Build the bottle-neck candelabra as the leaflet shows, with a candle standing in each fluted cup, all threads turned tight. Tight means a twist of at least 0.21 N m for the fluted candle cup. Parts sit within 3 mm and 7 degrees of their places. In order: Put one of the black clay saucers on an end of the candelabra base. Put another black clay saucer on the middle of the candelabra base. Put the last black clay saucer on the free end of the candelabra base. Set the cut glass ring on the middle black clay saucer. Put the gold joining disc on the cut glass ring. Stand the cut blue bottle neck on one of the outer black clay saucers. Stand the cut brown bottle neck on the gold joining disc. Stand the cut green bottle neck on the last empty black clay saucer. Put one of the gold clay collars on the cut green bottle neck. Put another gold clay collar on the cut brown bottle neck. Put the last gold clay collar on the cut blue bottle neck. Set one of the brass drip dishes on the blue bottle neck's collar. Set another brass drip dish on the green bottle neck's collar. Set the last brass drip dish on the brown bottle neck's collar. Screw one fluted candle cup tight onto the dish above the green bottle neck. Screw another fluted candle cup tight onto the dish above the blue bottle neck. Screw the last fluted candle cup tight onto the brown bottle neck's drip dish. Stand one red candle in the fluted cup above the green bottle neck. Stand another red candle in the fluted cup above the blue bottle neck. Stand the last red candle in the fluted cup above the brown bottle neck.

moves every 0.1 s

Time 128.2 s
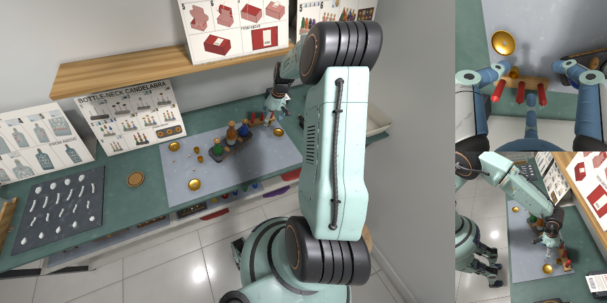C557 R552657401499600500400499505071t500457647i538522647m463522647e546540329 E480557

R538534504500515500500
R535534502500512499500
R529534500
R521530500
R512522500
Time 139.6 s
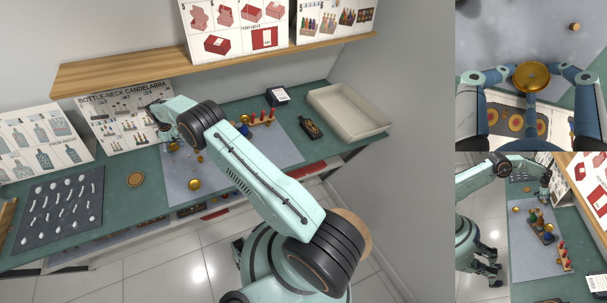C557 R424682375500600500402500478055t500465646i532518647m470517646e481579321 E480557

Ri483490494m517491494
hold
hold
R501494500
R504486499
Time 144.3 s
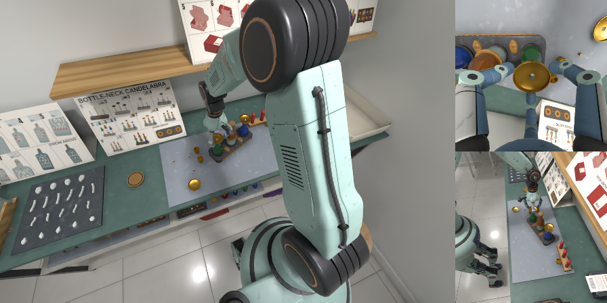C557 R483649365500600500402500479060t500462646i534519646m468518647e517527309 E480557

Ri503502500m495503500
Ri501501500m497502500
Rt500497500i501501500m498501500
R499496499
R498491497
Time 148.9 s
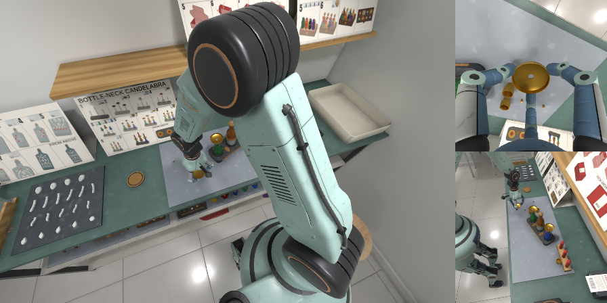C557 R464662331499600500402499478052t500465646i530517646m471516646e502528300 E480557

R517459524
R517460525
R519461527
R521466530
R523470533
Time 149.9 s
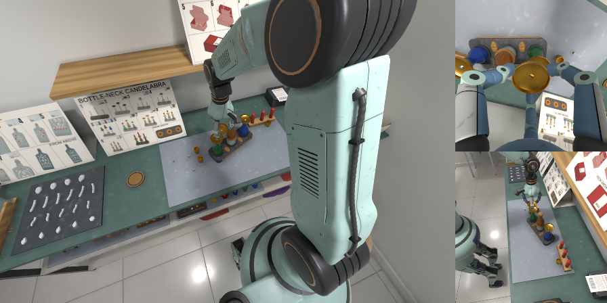C557 R490632367500600499402499478052t500465646i530517646m471516646e523519301 E480557

R529493538
R524497531
R518501523501501500500
R511504513
R504506506
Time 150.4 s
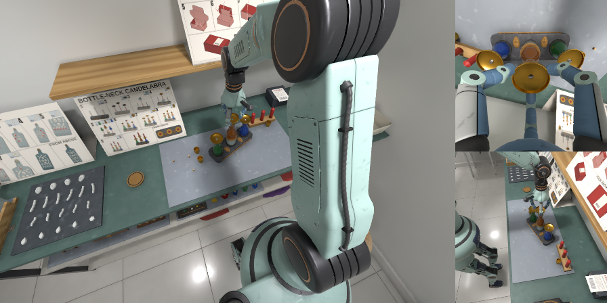C557 R500632380499600500402499479052t500465646i530517646m471516646e526523309 E480557

R501505501
hold
hold
R499500500
R499501500
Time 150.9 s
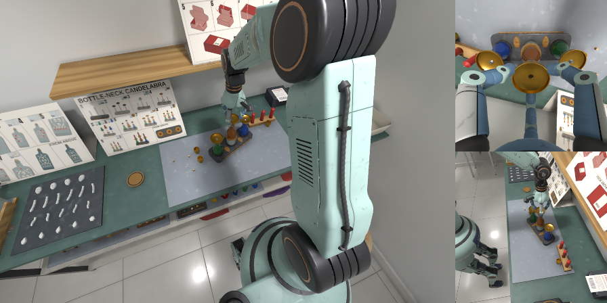C557 R500633380499600500402500479052t500465646i530517646m471516646e526524309 E480557

R498503500
R499504500
R499504500
R500504500
R500504500
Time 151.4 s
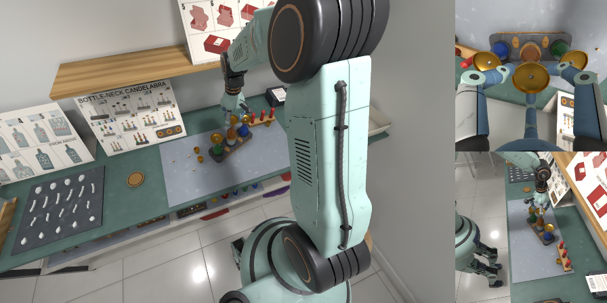C557 R500635380500600500402500479052t500465646i530517646m471516646e526524310 E480557

R500504500
R500504500t500513496i485490495
R500504500
R500504500
R500503500
R500500500
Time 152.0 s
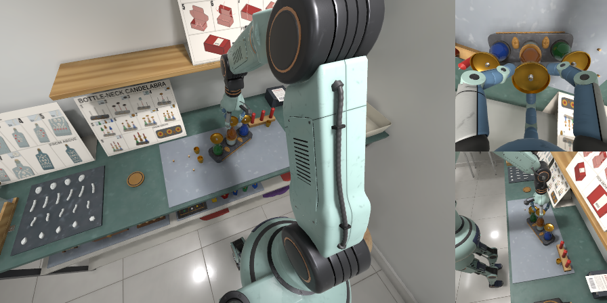C557 R500637380500600500402500479052t500465646i530517646m471517646e525525311 E480557

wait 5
Rt500509498i489493497m510493497
Rt500503499i497498499m503498499
Rt500499500i501501500m499501500
Rt500497500i503502500m497502500
Rt500495500i505503500m495503500
Rt500494500i505503500m494503500
hold
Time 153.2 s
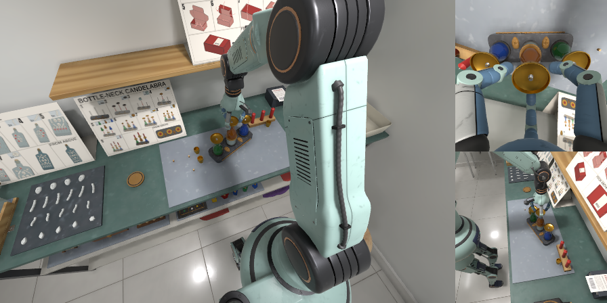C557 R500637380500600500402500479063t500460646i535520646m466520646e525525311 E480557

Rm498501500
R500499500
R499494500500499500500
R498489499500498500500
R496486498500496499500
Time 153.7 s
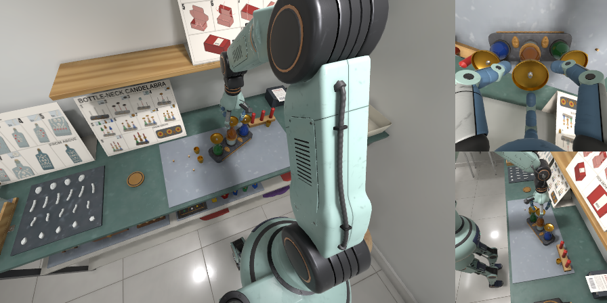C557 R499634380500600500403500477068t500458646i537521646m464521646e526524310 E480557

R493484498500494499500
R486484496501491500500
R479488493501488500500t500506500i494497500m506497500
R471498490501486500500t500511500i490494500m510494500
R463509488501484500500t500511500i490494500m510494500
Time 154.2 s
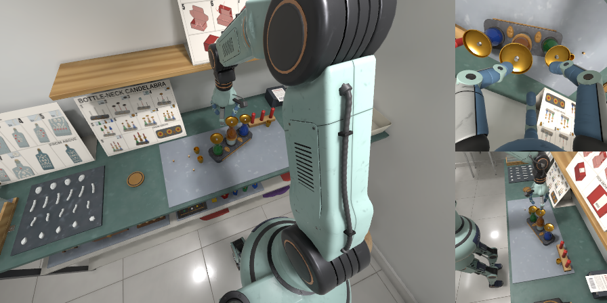C557 R490628377500600502409501459058t500463646i532519646m468518646e523522306 E480557

R460520487501484500500t500501500i499500500m501500500
R461527486501485500500t500504500i494497499m506497499
R463534485501486500500i496498500m503498500
R466537484501487501500i496498500
R470540483501488501500t500500501i499500500m501500500
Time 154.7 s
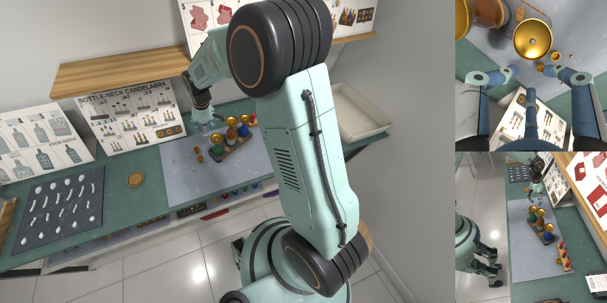C557 R470644368500600503423502436041t500471646i525514646m475514646e511529309 E480557

R475542482501489501500t500505499i493496498m507496498
R481542480501491501500t500499500i501500500m500500501
R488540478501493501500t500505499i495497499m505497499
R496535479501496501500t500499501i503501501m497502501
R501528482500498500500i502501501
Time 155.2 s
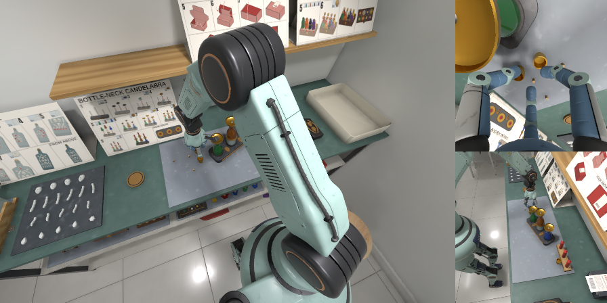C557 R461666357499600505434503425034t500474646i521512645m479512646e501537311 E480557

R502519488
R502511494
hold
hold
R500501500
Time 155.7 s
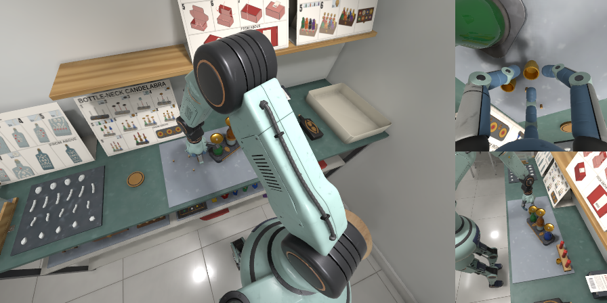C557 R462671354499600505435503424040t500472647i524514646m476514646e500539312 E480557

R499507501500500501500
R499512501t500505500i496498500m504498500
R499514501
R499514501t500505500i496498500m504498500
R500509500t500505500i496498500m504498500
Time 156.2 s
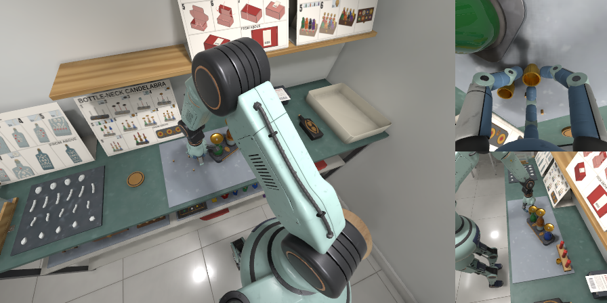C557 R461677354498600505435502424031t500477647i521512646m479512646e498543315 E480557

Rt500505500i496498500m504498500
Rt500505500i496498500m504497500
Rt500500499i501500500m504497500
Rt500504498i496497498m503498498
Rt500509496i490493495m509494495
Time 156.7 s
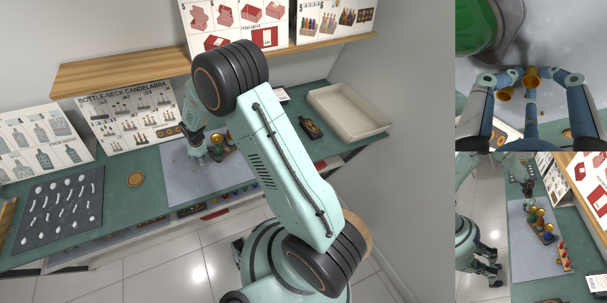C557 R461678354498600505435502424026t500479647i519511647m483510647e498543315 E480557

Rt500511496i487492494m511494494
Ri488493494
hold
hold
R500493500
R500485500500498500500
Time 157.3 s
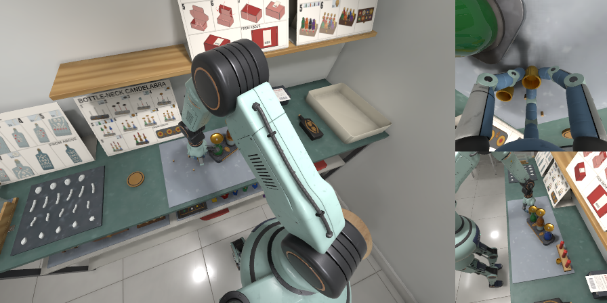C557 R461677354498600505435502424024t500481646i518511646m483510646e498542314 E480557

R500472500500494500500
R501460500500489500500t500510496i488492494
R502452501500485500500t500511495i486491493m513492493
R503450501500483500500t500512494i485490492m514492492
R505451503500482500500t500513494i484490491m515491492
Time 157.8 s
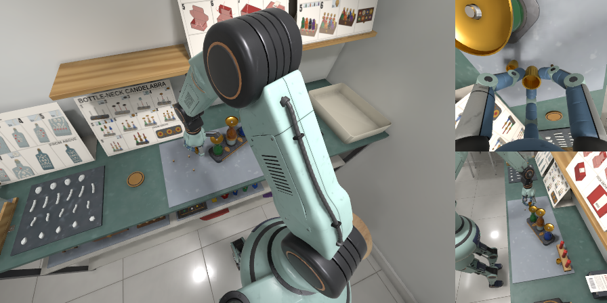C557 R462655355496600505453502412023t500481646i518511646m483510646e506530306 E480557

R509455505500483500500
R514465509500485499500
R520476512500487499500
R529483514500486500500
R536489515500485500500
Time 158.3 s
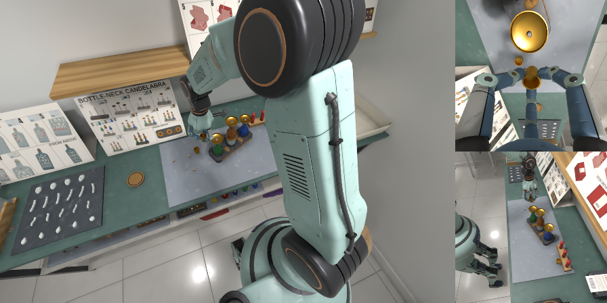C557 R471638360495600504480503402023t500481646i518511646m483510646e516522301 E480557

R534498513500486500500
R527506509500489499500
R515510505500494499500
R505511502
R501507500
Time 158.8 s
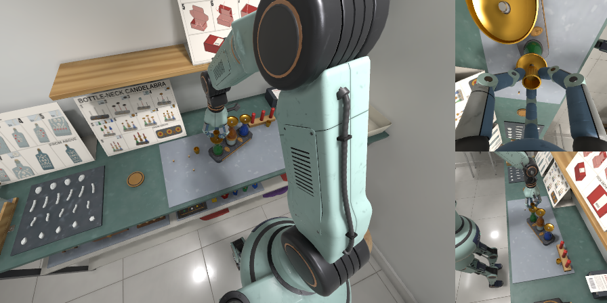C557 R483640365495600503496503400023t500481646i518511646m483510646e520522304 E480557

hold
hold
hold
R500501500
R499502501
R499503501
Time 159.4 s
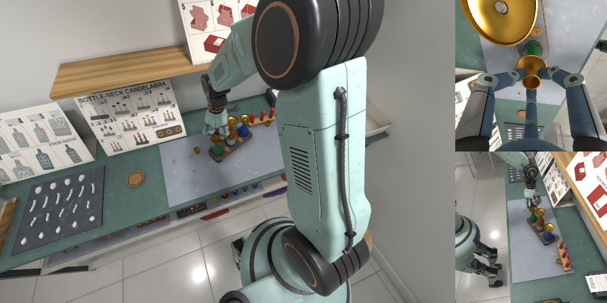C557 R483641365495600503496503400023t500481646i518511646m483510646e520522304 E480557

R500503500
R500503500
R500503500
R500503500
R500499500
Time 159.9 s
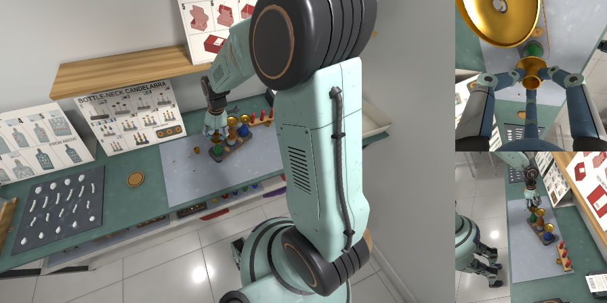C557 R483643365495600503496503400023t500481646i517510646m483510646e519523305 E480557

hold
hold
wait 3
R501500500499523501500
R501500500498547502500
R501500500497555502500
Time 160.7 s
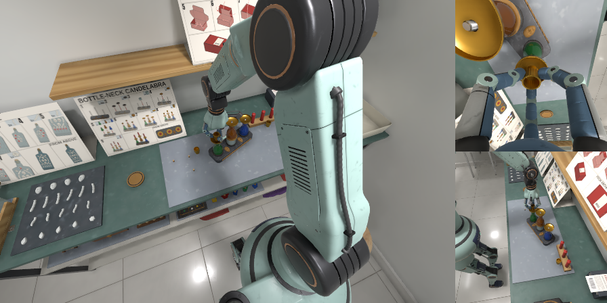C557 R483643365495600503453500412023t500481646i517510646m483510646e520523305 E480557

R501500500497555501500
R501500500497556501500i485489492m516492492
R501500500497557502500
R502500499497556502500
R501500499497556502500
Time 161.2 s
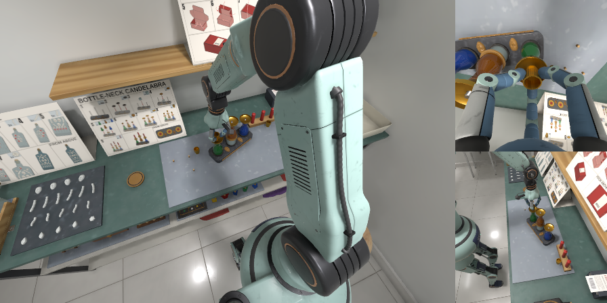C557 R483643365495600503400495498023t500482646i518510646m484512646e520523305 E480557

R501500499497556502500t500511495i483490491m515489491
R501500499497556502500
R500500499497555502500
R500500499497556502500
R500500499497556502500
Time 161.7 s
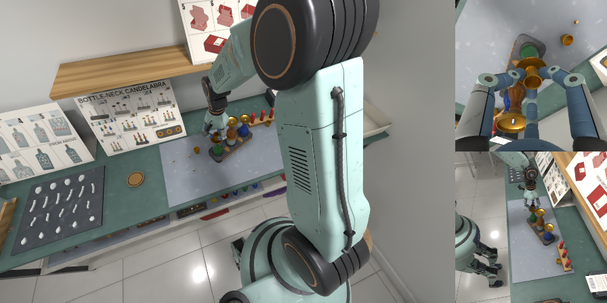C557 R483643364495600503449495586023t500482646i518511647m484511646e520523305 E480557

R500500499497556502500
R500500499497556502500
R500500499497556502500
R499500499497556501500i482491490m513490492
R499500500497556501500
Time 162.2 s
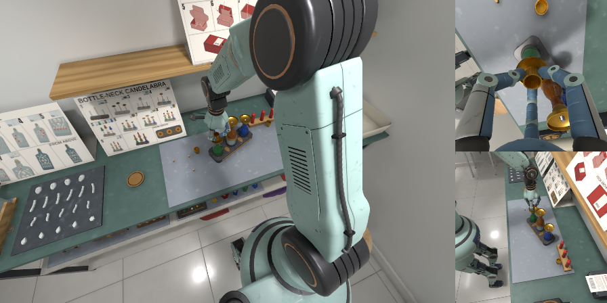C557 R483643364496600502550500586023t500482646i519510647m485511645e519523305 E480557

R500500500498556502500
R500500500498556502500
R500499500497557502500
R499499500497556502500
R500500500498556501500i481491490m512491494
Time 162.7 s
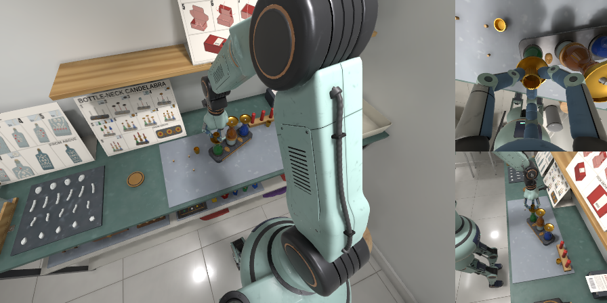C557 R483643364495600502600505497023t500481646i518510646m484510645e519523305 E480557

R500500501498555501500
R500500501497556502500
R500500501497553502500t500510496i486494493m510493495
R500500500498533501500t500503499i496497498m504498498
R500500500500508500500t500499500i502500500m500501500
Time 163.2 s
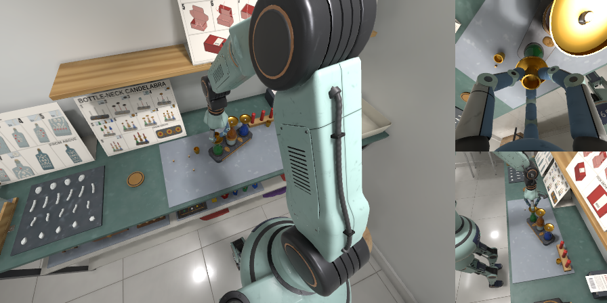C557 R483643364495600502567505426025t500480647i518510646m483510646e519523305 E480557

R501500500502477499500t500497500i503501500m498502500
R501500500503453499500t500496500i504502500m497502500
R501500500503443498500
R501500500503441498500i502501500
R500500499502441498500t500499500
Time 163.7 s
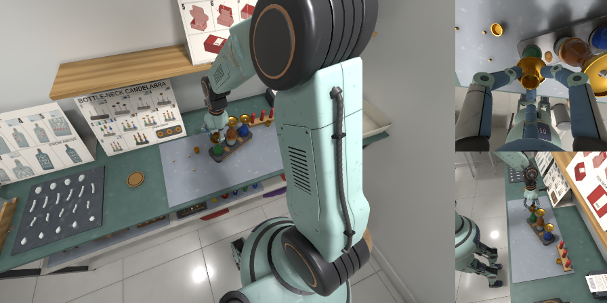C557 R483643364495600503600504507033t500476647i522512646m480512646e519523305 E480557

R500500500503441498500m499500500
R500500500503440499500t500499500
R500500500503440499500m499500501
R500500500503441498500
R500500500503441498500
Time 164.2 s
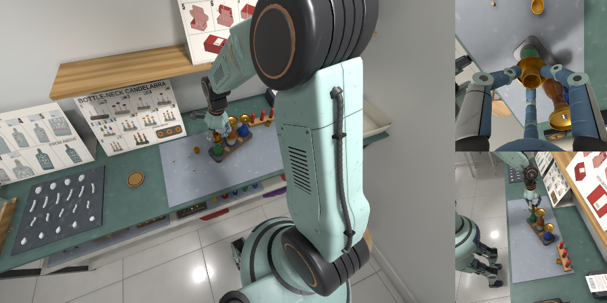C557 R483643364495600503537499593034t500475647i522512646m478512647e519523305 E480557

R500500500503441498500
R500500500503441498500
R500500500502441498500
R500500500502441498500
R500500500503441499500
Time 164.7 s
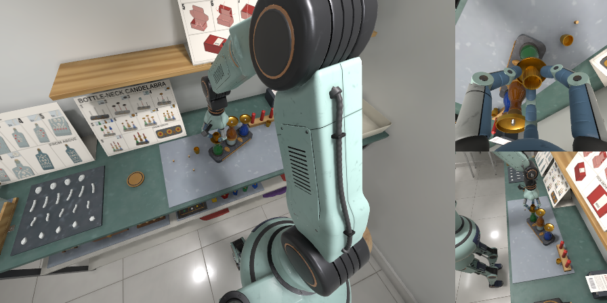C557 R483643364495600503432495574034t500475647i522512646m478512647e519523305 E480557

R500500500503441499500
R500500500503441498500
R500500500503441498500
R500500500503440498500
R500500500503441498500
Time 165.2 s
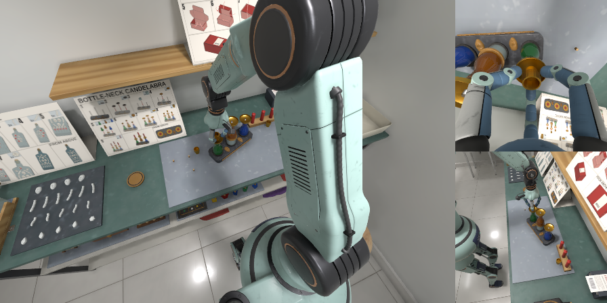C557 R483643364495600503405496470034t500475647i522512646m478512647e519523305 E480557

R500500500503441498500
R500500500503441499500
R500500500503441499500
R500500500503441498500
R500500500503441498500
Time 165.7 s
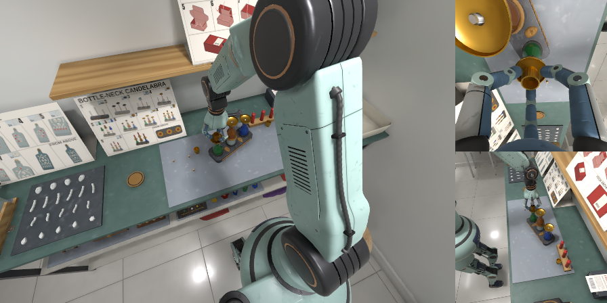C557 R483643364495600502485502401034t500475647i522512646m478512647e519523305 E480557

R500500500503445499500t500506500i496498501m505497500
R500500500502466499500
R500500500501488500500t500506500i496498500m505497500
Rt500501499i495497499m501500499
R500500500500500500500t500500499i495497499
Rt500503499i498499500m503498499
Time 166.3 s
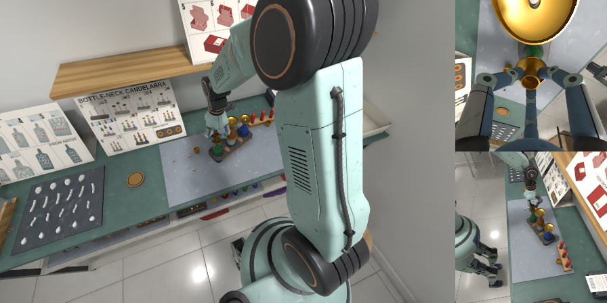C557 R483643364495600503527504404026t500478647i517510647m481511647e519523305 E480557

Rt500509497i494496497m510494496
R500500500500504500500t500513496i489494494m515492494
R500500500499525501500i488493494
R500500499497547501500m513492494
R500500499497557501500t500511495i487493493m513490493
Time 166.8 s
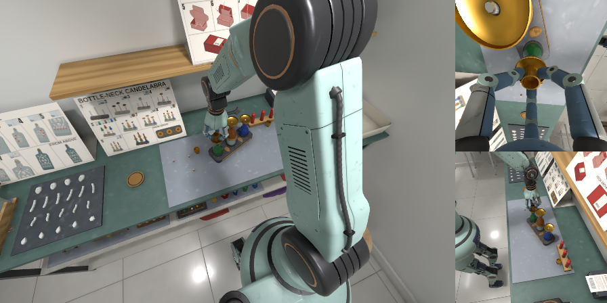C557 R483643364495600503480502402023t500480647i517509647m483511647e519523305 E480557

R500500499497559502500t500513494i485493492m515489492
R500500499497560502500t500514493i484492491m516488491
R500500500497559502500i483492491m517488490
R499500500497559502500i484491491
R499500500496560502500
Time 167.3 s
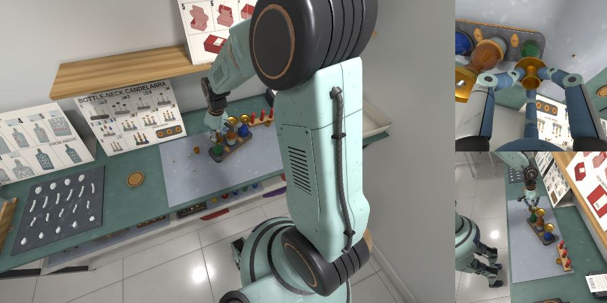C557 R483643364495600503403496476023t500481646i517510646m483510647e519523305 E480557

R499500500496560502500
R499500500497560502500
R499500500497559502500
R499500500497559502500
R500500501497560502500
